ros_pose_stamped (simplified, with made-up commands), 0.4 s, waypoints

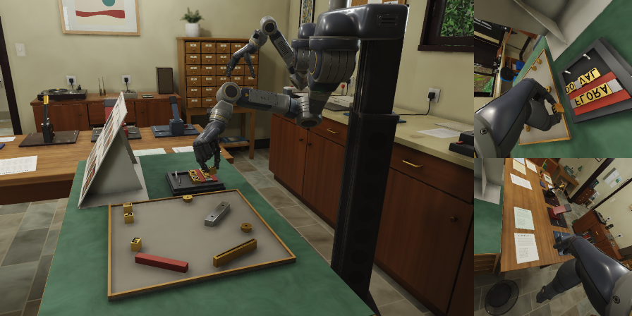R 340 -401 312, 0 0 -100, 97 -26 0, 96, tips 15 -12 123, 21 106 124, 4 106 125, -13 107 122, -28 104 102. L 410 166 80, -27 22 -94, -82 -57 10, 8, tips 16 -30 124, 15 -61 126, 7 -44 63, -10 -42 57, -22 -41 51. Base. Camera 297 1156 446, 3 -95 -32, -100 -4 2
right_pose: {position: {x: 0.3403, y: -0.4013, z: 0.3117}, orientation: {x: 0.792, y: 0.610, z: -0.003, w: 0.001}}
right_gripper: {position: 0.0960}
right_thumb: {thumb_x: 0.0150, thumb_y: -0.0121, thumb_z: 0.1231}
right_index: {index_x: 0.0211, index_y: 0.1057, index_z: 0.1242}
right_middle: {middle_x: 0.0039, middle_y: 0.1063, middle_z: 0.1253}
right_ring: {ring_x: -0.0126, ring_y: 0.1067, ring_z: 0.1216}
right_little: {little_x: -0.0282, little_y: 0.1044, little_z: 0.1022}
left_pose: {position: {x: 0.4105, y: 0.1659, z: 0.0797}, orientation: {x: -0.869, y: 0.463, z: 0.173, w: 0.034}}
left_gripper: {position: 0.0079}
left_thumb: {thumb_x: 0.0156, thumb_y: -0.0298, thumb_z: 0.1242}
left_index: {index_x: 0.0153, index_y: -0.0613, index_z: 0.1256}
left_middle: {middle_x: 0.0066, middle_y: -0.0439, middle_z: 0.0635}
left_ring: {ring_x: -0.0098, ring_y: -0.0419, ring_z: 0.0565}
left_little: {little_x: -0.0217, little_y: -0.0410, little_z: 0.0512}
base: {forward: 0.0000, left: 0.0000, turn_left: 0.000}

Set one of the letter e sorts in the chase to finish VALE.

right_pose: {position: {x: 0.3399, y: -0.4013, z: 0.3117}, orientation: {x: 0.792, y: 0.610, z: -0.003, w: 0.001}}
right_thumb: {thumb_x: 0.0149, thumb_y: -0.0120, thumb_z: 0.1231}
left_pose: {position: {x: 0.4863, y: 0.0822, z: 0.0672}, orientation: {x: -0.812, y: 0.553, z: 0.186, w: 0.015}}
left_gripper: {position: 0.0000}
left_thumb: {thumb_x: 0.0166, thumb_y: -0.0447, thumb_z: 0.1200}
left_index: {index_x: 0.0174, index_y: -0.0473, index_z: 0.1207}
left_middle: {middle_x: 0.0066, middle_y: -0.0444, middle_z: 0.0631}
left_ring: {ring_x: -0.0099, ring_y: -0.0427, ring_z: 0.0557}
left_little: {little_x: -0.0217, little_y: -0.0419, little_z: 0.0504}
base: {forward: -0.0001, left: 0.0001, turn_left: 0.000}
